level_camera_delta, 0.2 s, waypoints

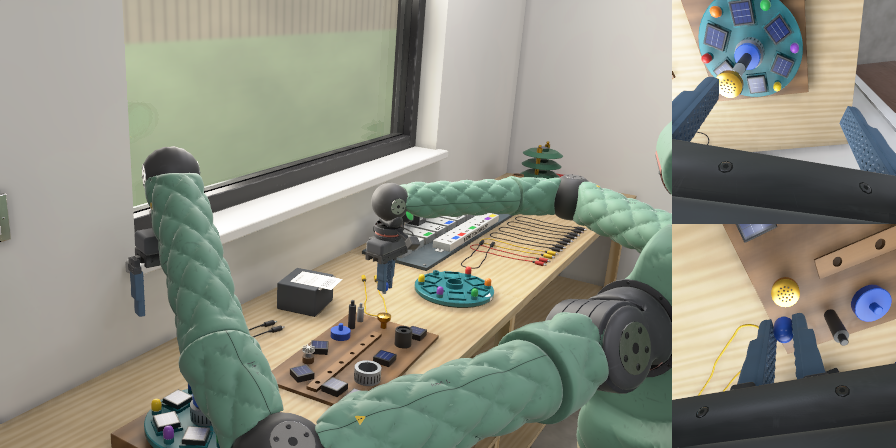R 144 683 1610, 0 100 0, -63 0 -78, 16. L -242 495 1075, 0 100 0, -81 0 -59, 110. Base. Camera 804, 1 31 95, 100 -4 0

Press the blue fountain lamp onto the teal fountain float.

R526501550500500500484 L500500500500500500500 B500500500
